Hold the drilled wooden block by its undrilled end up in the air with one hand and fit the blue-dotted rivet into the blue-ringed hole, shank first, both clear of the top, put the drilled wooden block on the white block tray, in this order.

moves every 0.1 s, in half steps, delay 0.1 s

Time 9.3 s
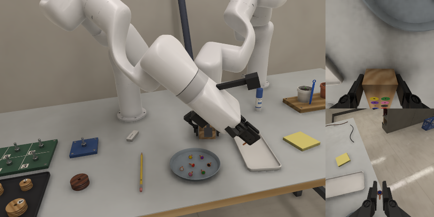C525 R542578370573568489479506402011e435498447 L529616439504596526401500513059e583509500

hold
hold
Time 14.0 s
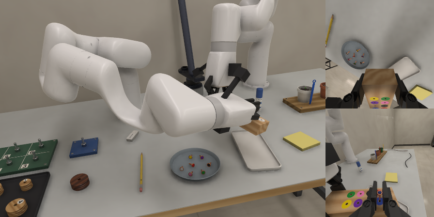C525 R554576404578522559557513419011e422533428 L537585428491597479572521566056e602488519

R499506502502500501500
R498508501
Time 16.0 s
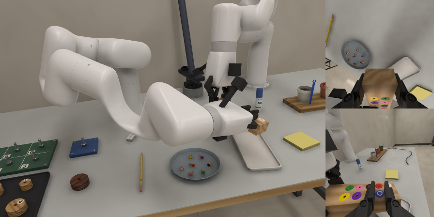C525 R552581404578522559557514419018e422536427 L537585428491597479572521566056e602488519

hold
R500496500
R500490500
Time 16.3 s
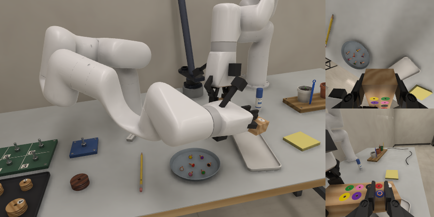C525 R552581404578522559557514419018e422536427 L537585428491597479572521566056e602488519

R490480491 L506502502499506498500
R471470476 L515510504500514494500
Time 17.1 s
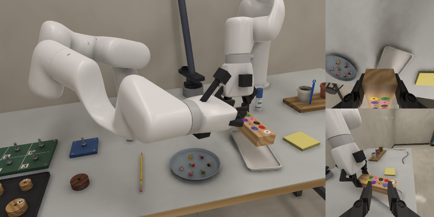C525 R540573395578522559557514419036e418532431 L553597431498597478597508524056e606488519

R499500498500500500534 L545564510493536488500
L525560507496522493500
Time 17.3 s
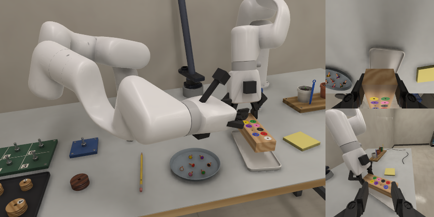C525 R540573394578522559557514419052e418533431 L559604432500597475600502507056e607488519

R500500500500500500531 L510548501
R500500500 L500538500
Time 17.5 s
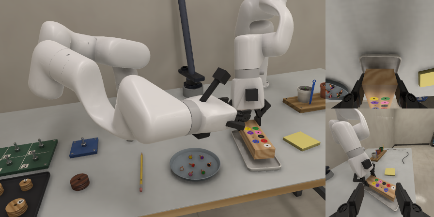C525 R540573394578522559557514419070e418532431 L561610432500597474600500501056e608490516

R500500500500500500515 L502526499
L498512499
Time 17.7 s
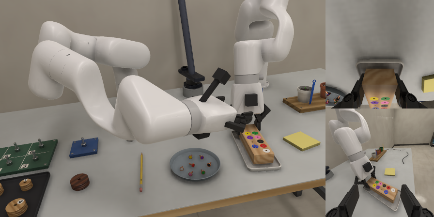C525 R540573394578522559557514419089e418532431 L561615432500597474600500501056e608492512

L498504499
hold
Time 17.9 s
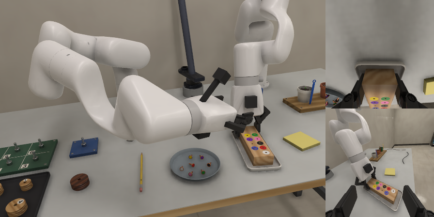C525 R540573395578522559557514419089e418532431 L561615432500596474600500501056e607492512

hold
L502502501500502500511
hold
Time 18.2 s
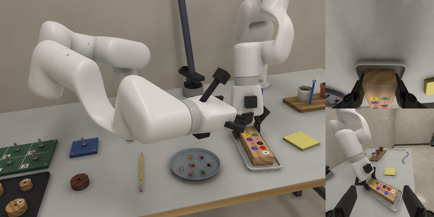C525 R540573394578522559557514419089e418532431 L561615432500596474600500501056e607492512

hold
hold
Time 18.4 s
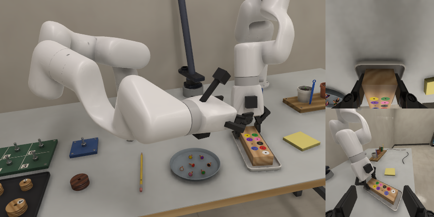C525 R540573394578522559557514419089e418532431 L561615432500596474600500500058e608492512

hold
hold
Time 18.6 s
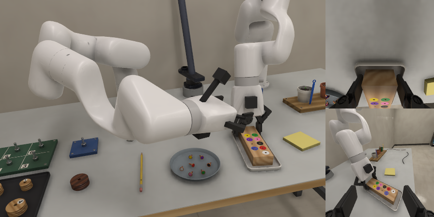C525 R540573394578522559557514419089e418532431 L561615432500596474600500500067e608492512

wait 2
L500490500502500501500
L500472500504500499500
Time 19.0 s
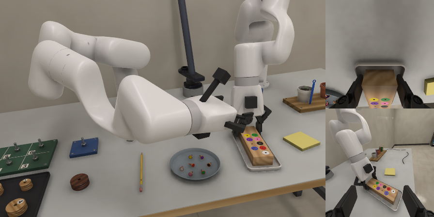C525 R540573394578522559557514419089e418532431 L561615432500596474600500500067e608492512

L501438498511500499504
L500404500519500499500
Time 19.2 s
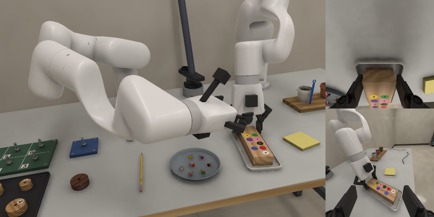C525 R540573394578522559557514419089e418532431 L561613432500597475600500500067e608491513

L500390500523498500520
L496400505522500502500
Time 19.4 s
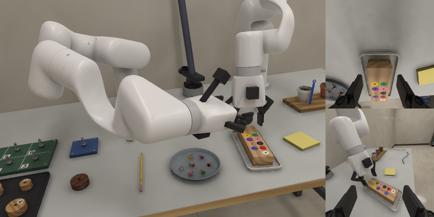C525 R540573394578522559557514419089e418532431 L562600432501598482600500500072e610487520

L496430505516500500515
L500460500508500500500
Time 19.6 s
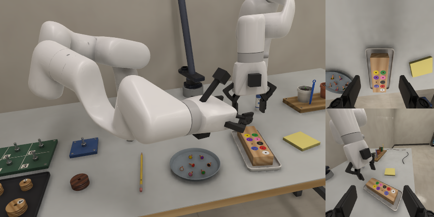C525 R540573394578522559557514419089e418532431 L561593433500599488600500500081e610486522

hold
L502496499
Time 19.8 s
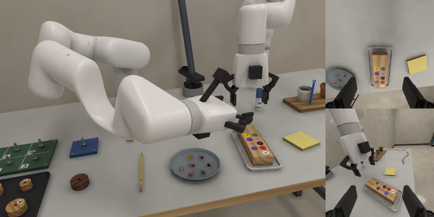C525 R540573394578522559557514419089e418532431 L561588433500600491600500500089e610486523

hold
hold
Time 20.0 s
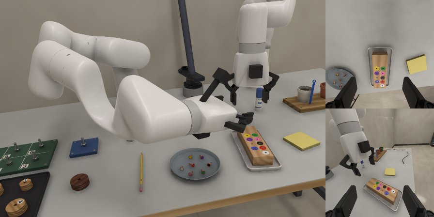C525 R540573394578522559557514419089e418532431 L561588433500600491600500500089e610486523

hold
hold
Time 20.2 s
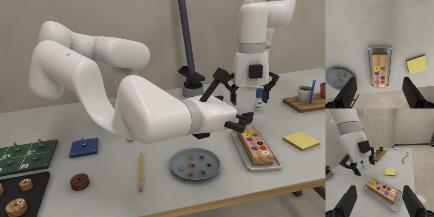C525 R540573394578522559557514419089e418532431 L561588433500600491600500500089e610486523

hold
hold
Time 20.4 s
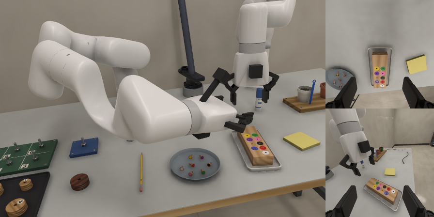C525 R540573394578522559557514419089e418532431 L561588433500600491600500500089e610486523

hold
hold
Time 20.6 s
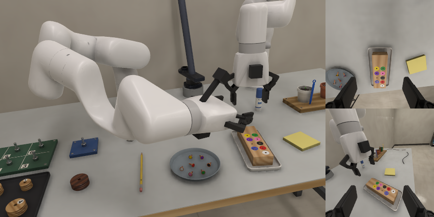C525 R540573394578522559557514419089e418532431 L561588433500600491600500500089e610486523

hold
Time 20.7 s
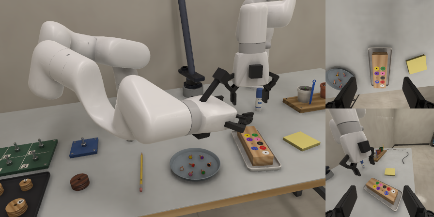C525 R540573394578522559557514419089e418532431 L561588433500600491600500500089e610486523

hold
hold
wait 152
done
